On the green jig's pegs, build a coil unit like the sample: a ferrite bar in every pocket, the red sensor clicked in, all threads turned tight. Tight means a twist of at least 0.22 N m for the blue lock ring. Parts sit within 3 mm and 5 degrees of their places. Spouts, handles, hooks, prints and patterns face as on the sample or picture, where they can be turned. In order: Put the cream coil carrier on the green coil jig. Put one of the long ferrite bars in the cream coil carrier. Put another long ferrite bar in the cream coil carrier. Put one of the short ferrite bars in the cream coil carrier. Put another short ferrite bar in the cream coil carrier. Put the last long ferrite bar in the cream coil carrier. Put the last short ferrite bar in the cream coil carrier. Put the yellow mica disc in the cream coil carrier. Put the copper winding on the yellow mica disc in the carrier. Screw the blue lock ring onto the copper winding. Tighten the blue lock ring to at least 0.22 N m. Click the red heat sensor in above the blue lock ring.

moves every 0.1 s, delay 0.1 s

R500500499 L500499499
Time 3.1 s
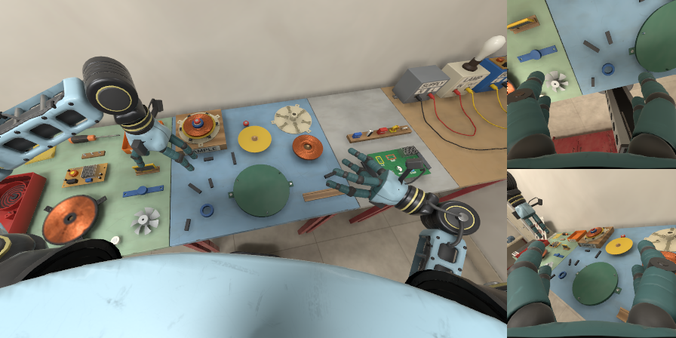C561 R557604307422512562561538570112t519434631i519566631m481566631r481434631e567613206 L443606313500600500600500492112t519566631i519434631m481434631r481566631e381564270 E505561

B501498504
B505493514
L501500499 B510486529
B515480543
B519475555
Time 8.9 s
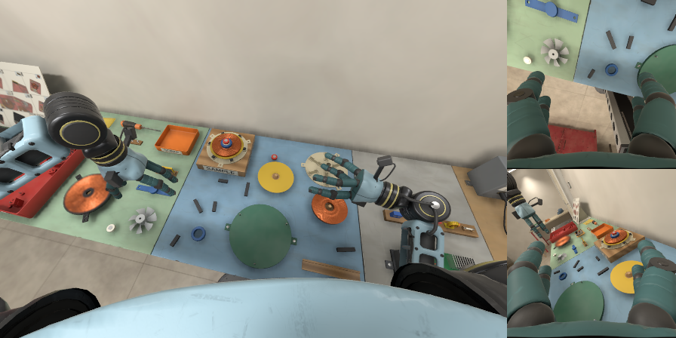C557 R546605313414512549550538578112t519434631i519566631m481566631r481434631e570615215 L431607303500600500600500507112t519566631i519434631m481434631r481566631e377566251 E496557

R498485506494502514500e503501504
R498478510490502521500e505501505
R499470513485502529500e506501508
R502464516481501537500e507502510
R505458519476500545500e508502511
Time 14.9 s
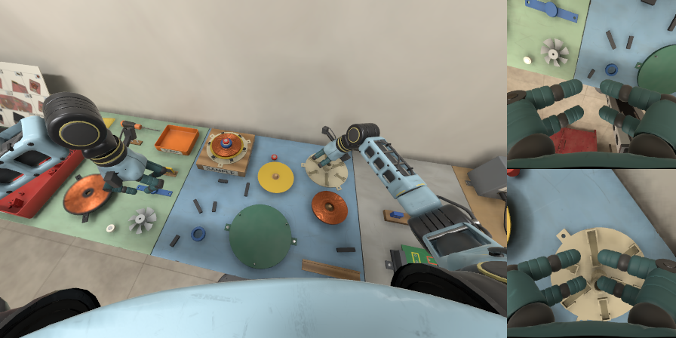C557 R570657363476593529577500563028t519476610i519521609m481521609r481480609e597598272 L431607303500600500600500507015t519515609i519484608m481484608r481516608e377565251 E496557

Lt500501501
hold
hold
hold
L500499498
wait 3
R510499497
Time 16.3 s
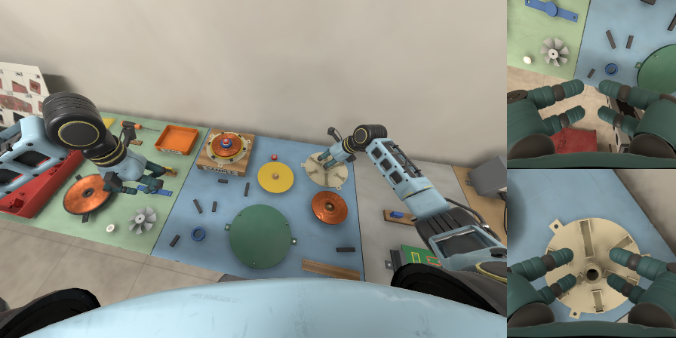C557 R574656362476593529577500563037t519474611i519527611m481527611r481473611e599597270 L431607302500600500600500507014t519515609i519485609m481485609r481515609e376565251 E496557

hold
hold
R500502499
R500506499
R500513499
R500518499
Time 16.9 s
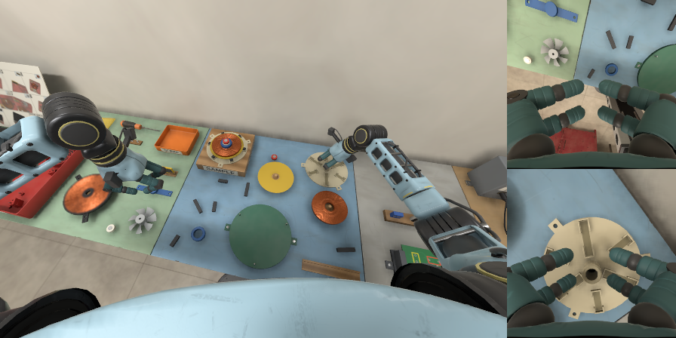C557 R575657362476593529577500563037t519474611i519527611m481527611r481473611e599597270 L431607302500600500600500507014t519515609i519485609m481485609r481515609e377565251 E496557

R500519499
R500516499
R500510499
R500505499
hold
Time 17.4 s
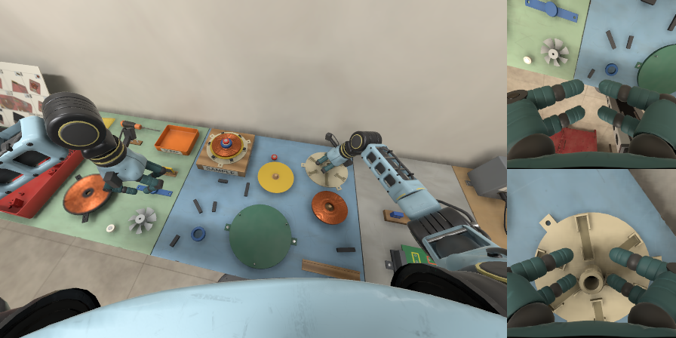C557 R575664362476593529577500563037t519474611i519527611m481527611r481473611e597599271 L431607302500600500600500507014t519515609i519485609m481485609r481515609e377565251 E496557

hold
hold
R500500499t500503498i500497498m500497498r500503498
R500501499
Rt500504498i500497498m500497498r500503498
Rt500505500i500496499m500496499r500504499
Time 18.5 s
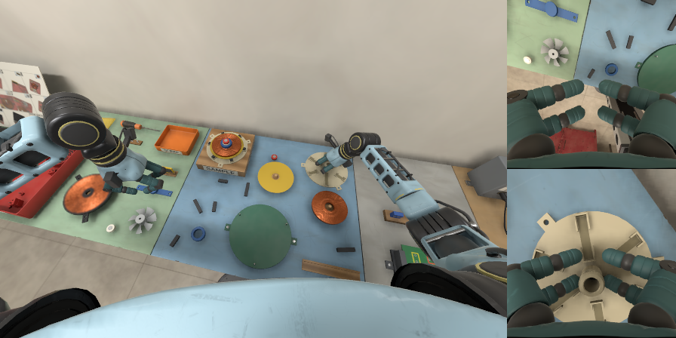C557 R575665362476593529577500563018t519484609i519518609m481522610r481479610e597599271 L431607302500600500600500507014t519515609i519485609m481485609r481515609e377565251 E496557

Rt500505500i500495500
Rt500505500i500495500
Rt500505500i500495500
Rt500505500i500495500
Rt500505500i500495500
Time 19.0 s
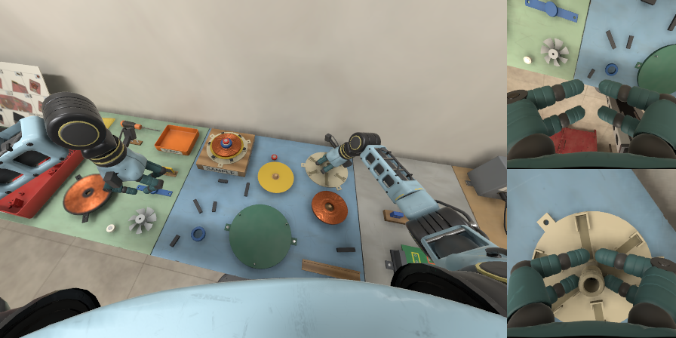C557 R575665362476593529577500563003t519492609i519511609m481522610r481478610e597599271 L431607302500600500600500507014t519515609i519485609m481485609r481515609e377565251 E496557

Ri500495500
Rt500501500i500497500m500499499r500501499
Rt500501499i500498498m500496498r500504498
hold
Ri500498498
Rm500497499
Rr500503499
R500498499
R500492499
R500485498
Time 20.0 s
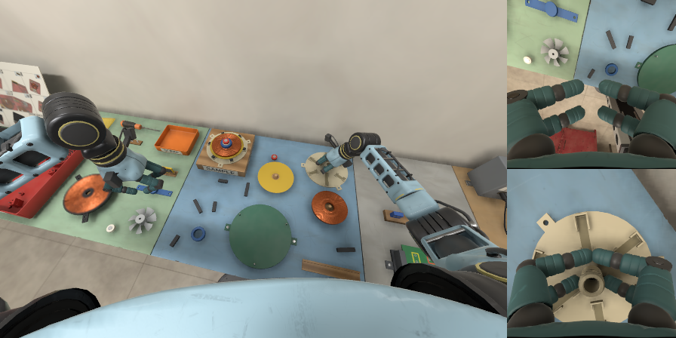C557 R575664362476593529577500563000t519495609i519508609m481521609r481479609e597599271 L431607302500600500600500507014t519515609i519485609m481485609r481515609e377565251 E496557

R496473494500501500500
R490464489500503500500
R478466477500505500500
R467473465500507500500
R458482457500509500500e511503475
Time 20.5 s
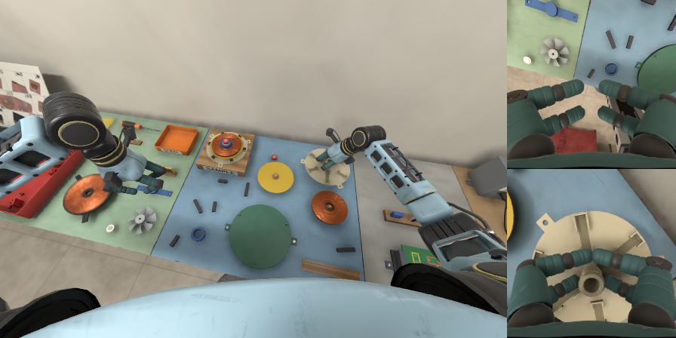C557 R570654357478593530580500560000t519495609i519508609m481521609r481479609e601598268 L431607302500600500600500507014t519515609i519485609m481485609r481515609e377565251 E496557

R453488453500509500500
R452491452499509500500
R452494451499509501500
R452495452499509501500
R452497451500509501500
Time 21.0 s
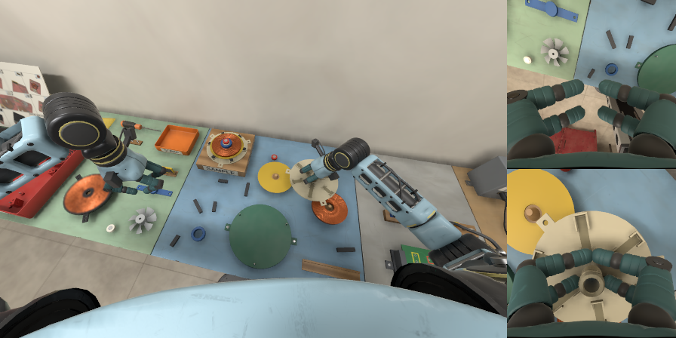C557 R552649339482593533587499549000t519495609i519508609m481521609r481479609e604600257 L431607303500600500600500507014t519515609i519485609m481485609r481515609e377565251 E496557

R452498452500509500500
R452499452500509501500
R453499452500509501500
R453500452499509501500e474519487
R453501452499509500500e471519488
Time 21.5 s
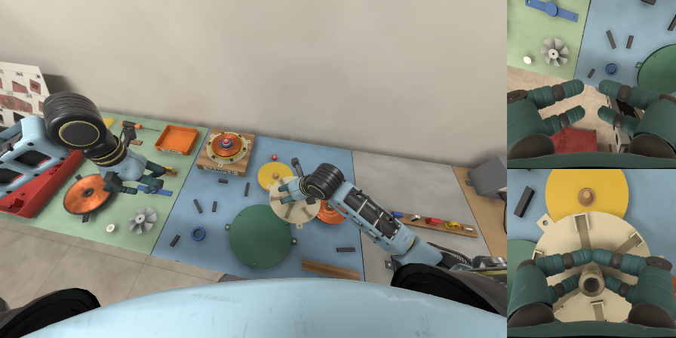C557 R532649319486593535593500538000t519495609i519508609m481521609r481479609e597608250 L431607303500600500600500507014t519515609i519485609m481485609r481515609e377565251 E496557

R453502453499509500500e468519487
R453504452500509500500e465519485
R453505453500509500500e463517483
R455507454500509500500e463515482
R459509458500508501500e466511482
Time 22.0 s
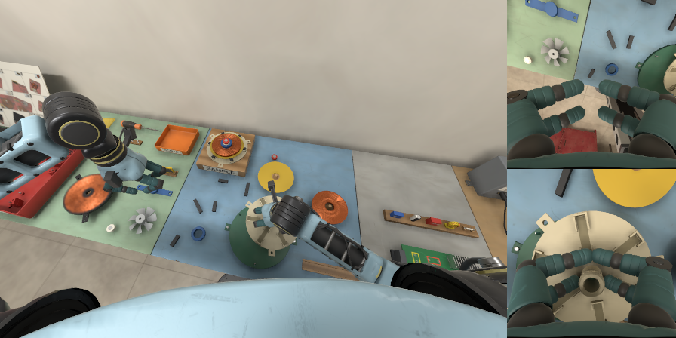C557 R513650300491593536597500525000t519495609i519508609m481521609r481479609e584615244 L431607303500600500600500507014t519515609i519485609m481485609r481515609e377565251 E496557

R469511468500507501500e474507486
R480511478
R490508488
hold
Ri500499499
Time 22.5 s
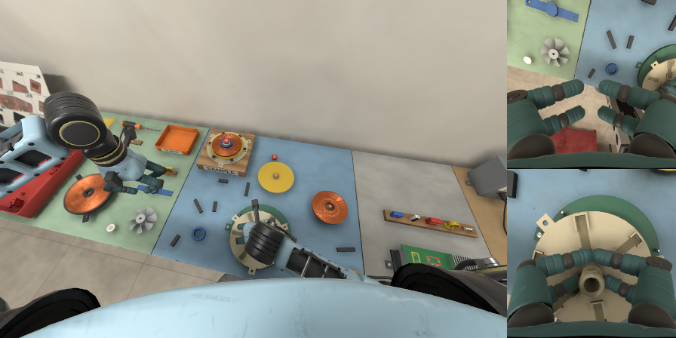C557 R502655289493593537598500517000t519495609i519508609m481521609r481479609e574618238 L432607303500600500600500507014t519515609i519485609m481485609r481515609e377565251 E496557

hold
hold
R503501503500501500500
R506503506
R509505512500502500500
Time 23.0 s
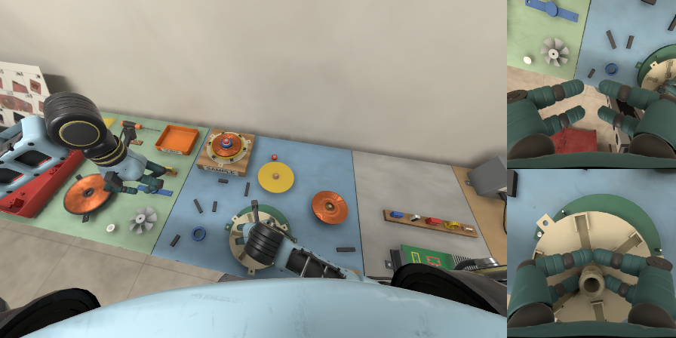C557 R502655290493593537599500517000t519495609i519508609m481521609r481479609e574618238 L432607303500600500600500507014t519515609i519485609m481485609r481515609e377565251 E496557

R510508515500502500500
R509511513
R506513508
R504513503i500498498
R502512500
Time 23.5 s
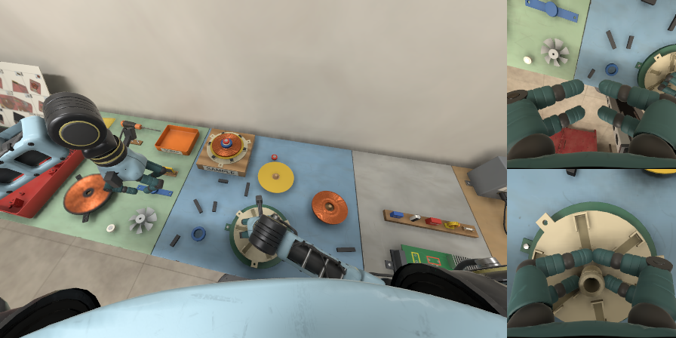C557 R505659294494593537599500515000t519495609i519508609m481521609r481479609e576618239 L432607303500600500600500507014t519515609i519485609m481485609r481515609e377565251 E496557

hold
Ri500498499
R501501499
hold
hold
hold
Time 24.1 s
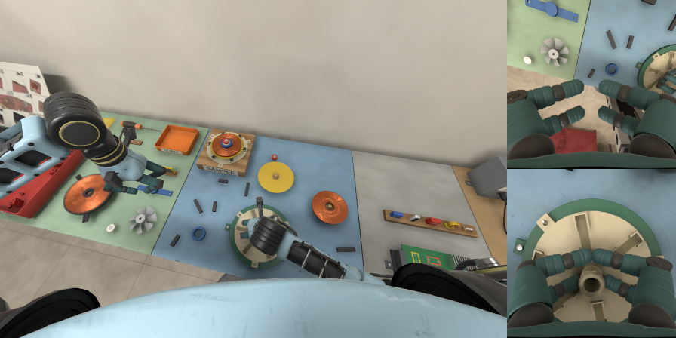C557 R505662295494593537599500515000t519495609i519508609m481521609r481479609e576618239 L431607303500600500600500507014t519515609i519485609m481485609r481515609e377565251 E496557

hold
R501500499
R501501499t500495501i500504501m500499500r500501500
Rt500485502i500513502m500503501r500497501
Rt500480502i500518502m500506502r500494502
Rt500484501r500494502
hold
Ri500504500
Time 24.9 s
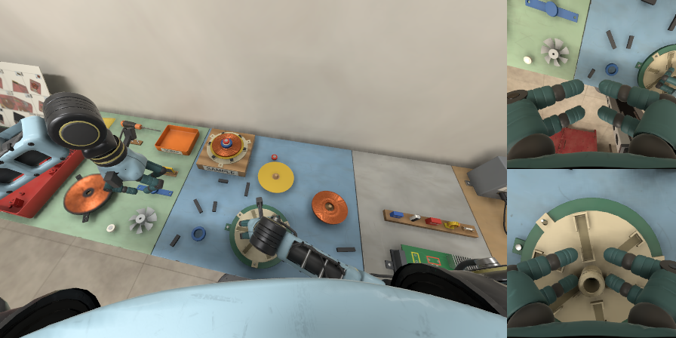C557 R505662295494593537599500515031t519476611i519523611m481525611r481475611e576618239 L432607303500600500600500507014t519515609i519485609m481485609r481515609e377565251 E496557

R501499499
R501494499
R501488499
R501483499
R500482500e499501505
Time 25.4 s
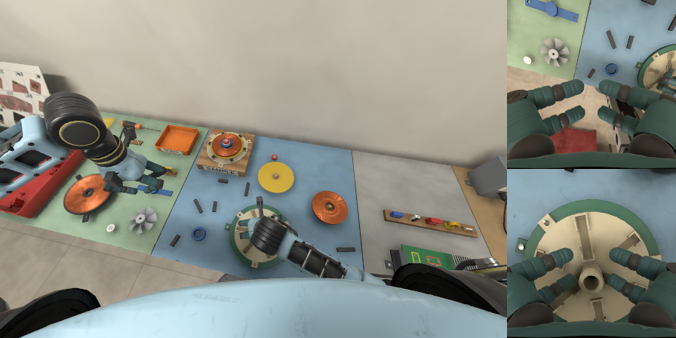C557 R506660294494593537599500515037t519473611i519527611m481527611r481473611e576618239 L432607303500600500600500507014t519515609i519485609m481485609r481515609e377565251 E496557

R500487500
hold
hold
R501499499
hold
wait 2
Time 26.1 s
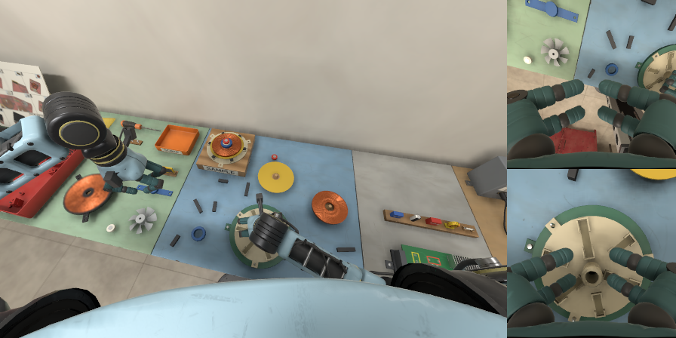C557 R505656295494593537599500515037t519473611i519527611m481527611r481473611e576618240 L432607303500600500600500507014t519515609i519485609m481485609r481515609e377565251 E496557

hold
hold
R502500500
hold
hold
R501500499
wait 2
R499498504500501501500t500510498i500490498m500490498r500510498
R497496511500503501500
R494496526500506500500
R490498539500508500500t500501499i500498498m500498498r500502498
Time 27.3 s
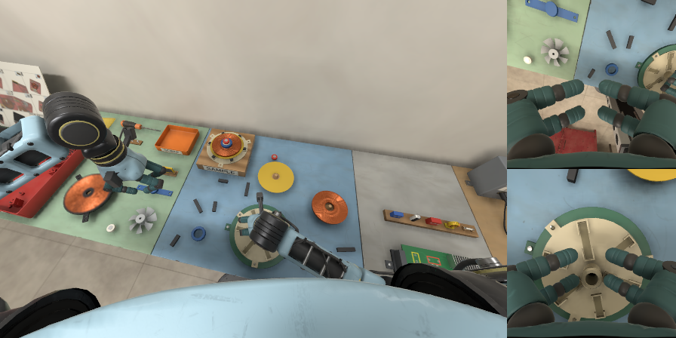C557 R505656296494593537599501514024t519480610i519520610m481521610r481479610e575618241 L431607303500600500600500507014t519515609i519485609m481485609r481515609e377565251 E496557

R488501550500510500500t500504497i500494496m500494496r500507496e467502531
R486503556500511500500t500501500i500499500m500499500r500501500e465499535
R485505559500512500500t500504498i500493497m500493497r500507497e463496538
R485506559501512500500t500508496i500489493m500488493r500511493e462492538
R486508557501512500500t500500501i500501501m500501501r500499501e464489536
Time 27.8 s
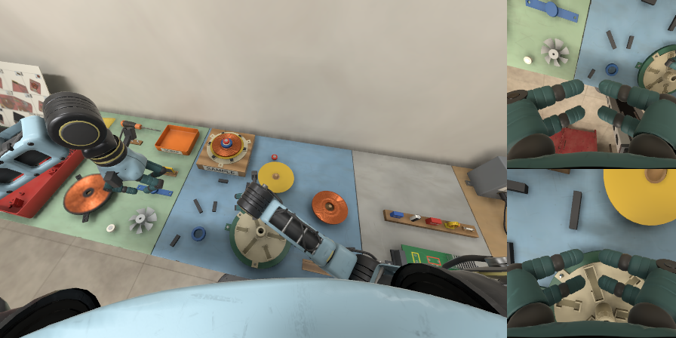C557 R500657316500593537600500500014t519485608i519515607m481515608r481485608e562619252 L432607303500600500600500507014t519515609i519485609m481485609r481515609e377565251 E496557

R487509552501511500500i500505504e467487533
R490509539501508500500
R493508526501506501500
R497505513m500501501
hold
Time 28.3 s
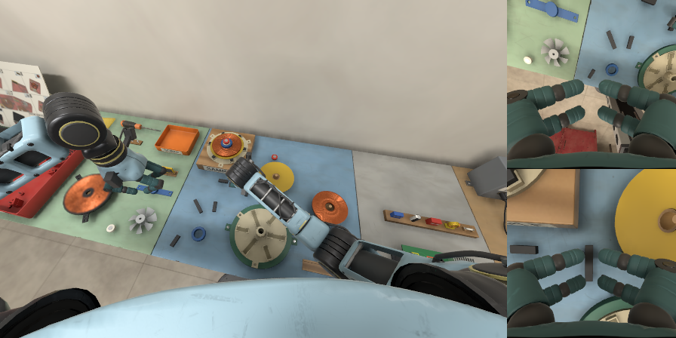C557 R495661336506593536599499485014t519485609i519515609m481515608r481485609e548614265 L432607302500600500600500507014t519515609i519485609m481485609r481515609e377565251 E496557

hold
hold
hold
R501503499
R501506499
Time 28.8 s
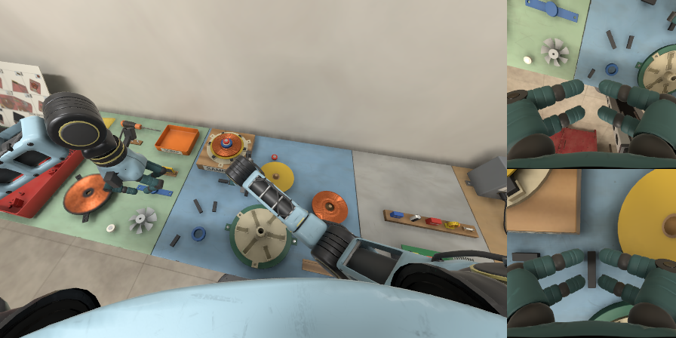C557 R495661337506593537599500485014t519485609i519516609m481515609r481484609e548614265 L432607303500600500600500507014t519515609i519485609m481485609r481515609e377565251 E496557

R501511499
R502515499
R501516499
R501514499500499500500
R501509499
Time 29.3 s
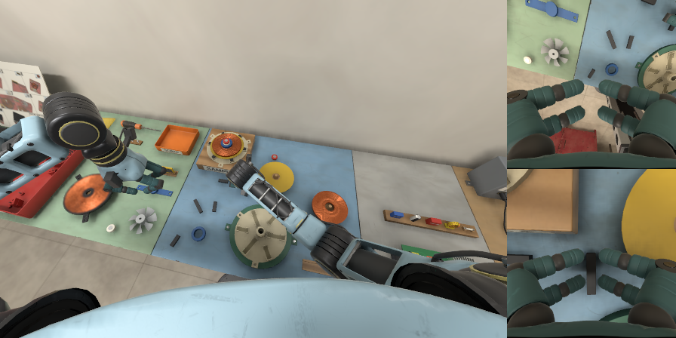C557 R495666337506593537599500485014t519485609i519516609m481515609r481484609e548614265 L432607303500600500600500507014t519515609i519485609m481485609r481515609e377565251 E496557

hold
hold
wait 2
Rt500505500i500495500m500495500r500505500
hold
Rt500505500i500495500m500495500r500505500
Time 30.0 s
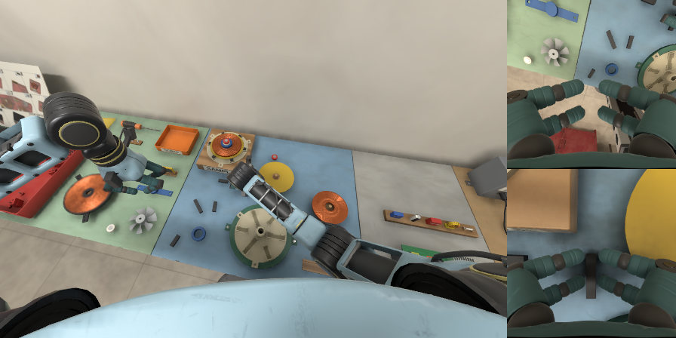C557 R495668337506593537599500486013t519486609i519515609m481514609r481485609e548614265 L432607303500600500600500507014t519515609i519485609m481485609r481515609e377565251 E496557

Rt500505500i500495500m500495500r500505500
Rt500505500i500495500m500495500r500505500
Rt500505500i500495500m500501500r500499500
R501497499t500500499i500499499m500498499r500501499
R501492499501499500500t500500499i500499498m500497498r500503498
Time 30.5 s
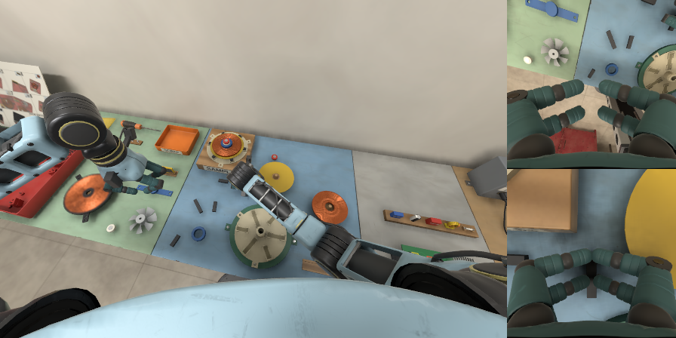C557 R495668337505593537599500486000t519494609i519508610m481510610r481490610e548614265 L432607303500600500600500507014t519515609i519485609m481485609r481515609e377565251 E496557

R502483494501496498500t500501498i500497497m500496498r500504498
R503475486502491496500t500503499i500496497m500494497r500506497
R505472474502486494500t500502499i500497498m500495497r500505497e519505492
R508476462503483493500t500501500i500498499m500496498r500504498e526507487
R509484454503481492500
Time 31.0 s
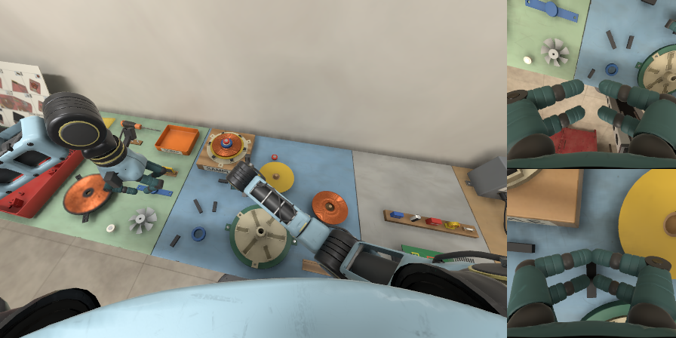C557 R495661333506592539600497494000t519494608i519507608m481509610r481490610e551615263 L432607302500600500600500507014t519515609i519485609m481485609r481515609e377565251 E496557

R510491449503480492500
R510496449503481492500
R510501451504482492500
R508504458504485494500
R507506469503488496500e521500489
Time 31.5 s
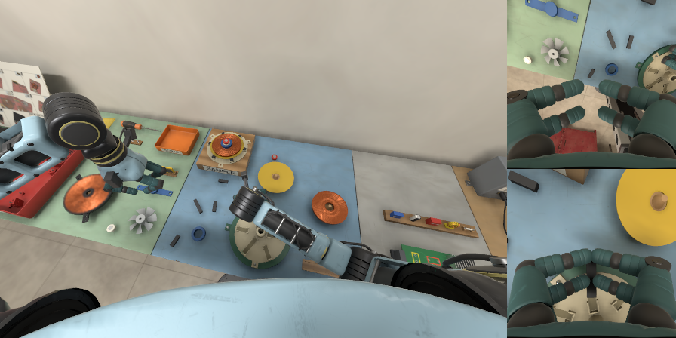C557 R499657313504589546596484522000t519494609i519507609m481509610r481490610e566619252 L432607303500600500600500507014t519515609i519485609m481485609r481515609e377565251 E496557

R504505481501493497500
R503503491i500499499
hold
Rt500500499
hold
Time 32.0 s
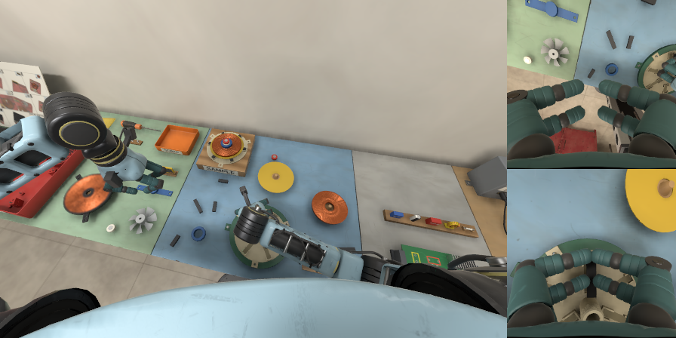C557 R501659306503588548593481530000t519494609i519507609m481509610r481490610e569618251 L432607303500600500600500507014t519515609i519485609m481485609r481515609e377565251 E496557

R501500499
Rt500501500i500498499
R501503499
R501506499500500501500
R501507499
R501507498
R500505497
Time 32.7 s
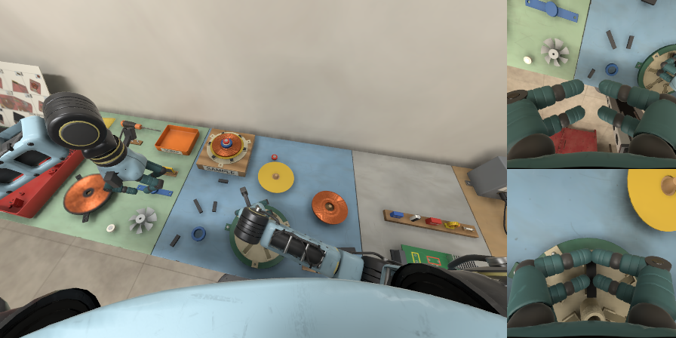C557 R501661306503588548594481530000t519494609i519507609m481509610r481490610e569619250 L432607303500600500600500507014t519515609i519485609m481485609r481515609e377565251 E496557

R500505496
R500504497497500504500
R502504499493499508500
R503504501490499512500
R503504501489499513500
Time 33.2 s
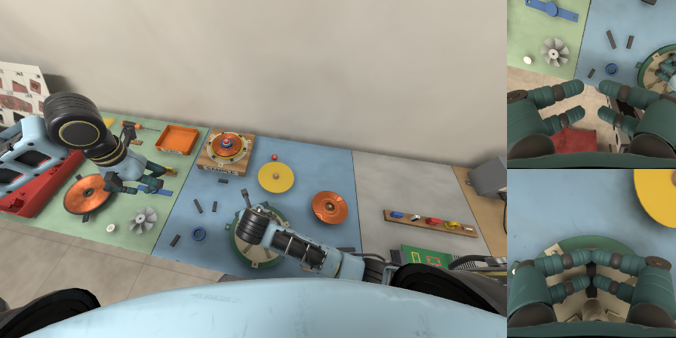C557 R500663306498590544594487531000t519494609i519507609m481510610r481491610e572618249 L432607303500600500600500507014t519515609i519485609m481485609r481515609e377565251 E496557

R503502501492500510500
hold
R501500500
hold
hold
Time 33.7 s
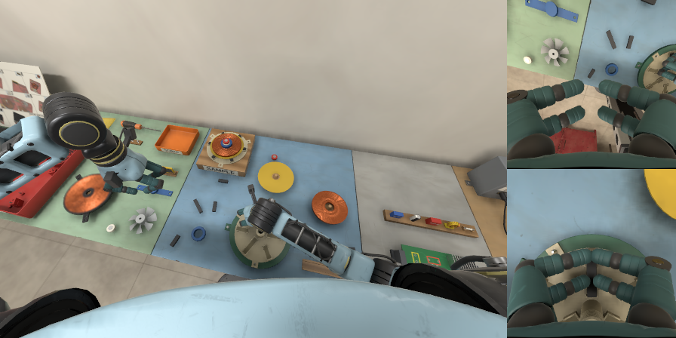C557 R501664306488593535595500532000t519494609i519507609m481510610r481490610e574618249 L432607303500600500600500507014t519515609i519485609m481485609r481515609e377565251 E496557

hold
R501500499t500500499i500499499m500497497r500503498
Rt500496500i500503500m500500498r500499499
Rt500492500i500507500m500505499r500495499
Rt500492500i500508500m500506499r500494499
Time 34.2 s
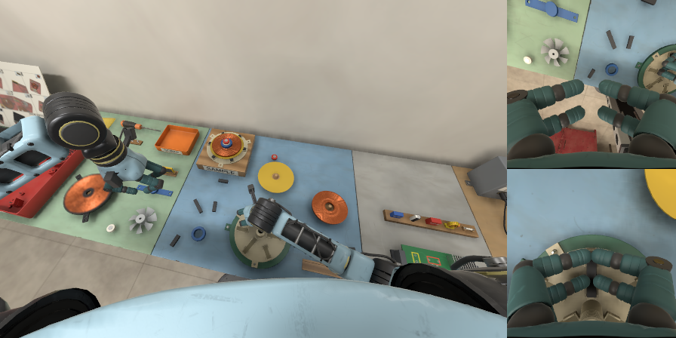C557 R501664306488593535595500532003t519490609i519510609m481510609r481489609e574618249 L432607303500600500600500507014t519515609i519485609m481485609r481515609e377565251 E496557

Rt500495500m500505500r500495500
hold
hold
hold
R501496499
R501489499500499500500
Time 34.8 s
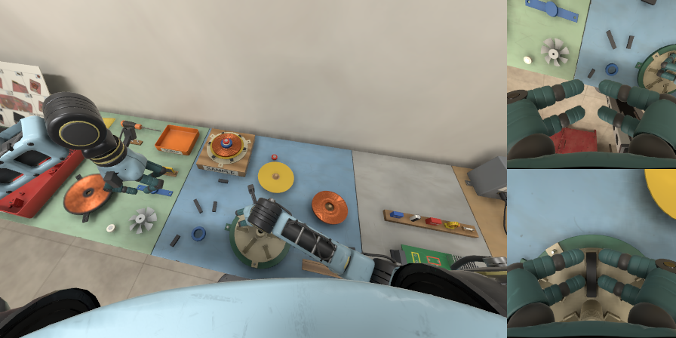C557 R501664306488593535595500532014t519485609i519515609m481515609r481484609e574618249 L432607303500600500600500507014t519515609i519485609m481485609r481515609e377565251 E496557

R506481497500495500500e510497505
R516475493500489500500
R529474489500483500500
R540478484500479500500
R548485481501476500500
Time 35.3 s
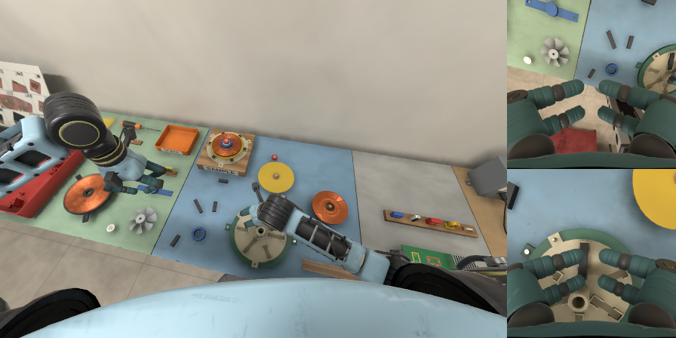C557 R508655303482593533589500546014t519485609i519515609m481515609r481484609e585615249 L432607303500600500600500507014t519515609i519485609m481485609r481515609e377565251 E496557

R551490480501476500500
R552495479501475500500e569452492
R552497479500475501500
R552499479500475501500
R552501479500476501500
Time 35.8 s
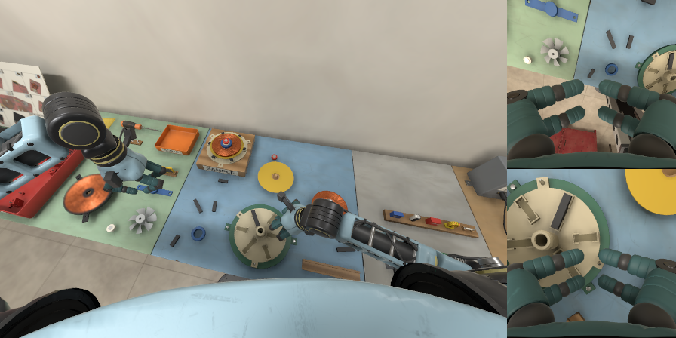C557 R529652295471592526567500574014t519485609i519515609m481515609r481484609e612595245 L431607303500600500600500507014t519515609i519485609m481485609r481515609e377565251 E496557

R551502479500476500500
R551504479500476500500
R551505479500476500500
R551506479500476500500
R551507479500476501500
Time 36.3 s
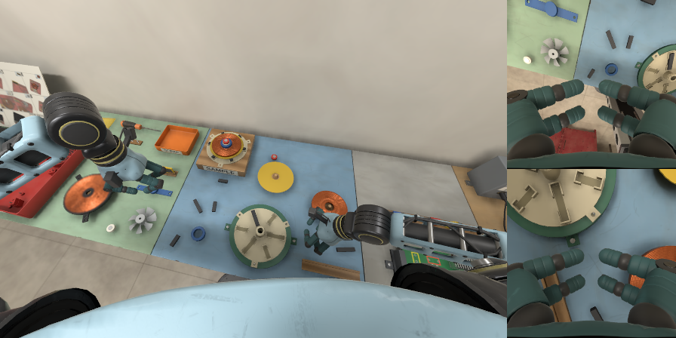C557 R549654286463592515537500593014t519485609i519515609m481515609r481484609e626562247 L431607303500600500600500507014t519515609i519485609m481485609r481515609e377565251 E496557

R551508480500476501500
R550510481500476501500
R547512482500477500500
R539513485501480500500
R528512489501485500500
